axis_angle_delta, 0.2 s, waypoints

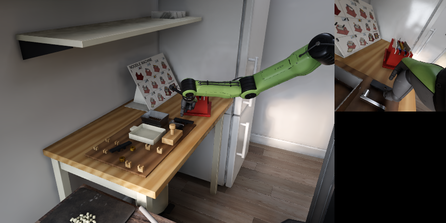R 410 -628 899, 13 -23 -97, -81 -58 3, 20, tips 15 23 124, 15 71 125, 6 44 74, -10 40 66. Base. Camera 1072 429 1467, -43 -80 -41, -88 47 0

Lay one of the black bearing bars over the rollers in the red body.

position: -0.1 0.1 0.1; rotation: 0.56 0.09 0.82 1.0; gripper: 2.0; thumb: 0.0 0.0 0.0; index: 0.0 0.0 0.0; middle: 0.0 0.0 0.0; ring: 0.0 0.1 -0.1
base: 0.0 0.0 0.0
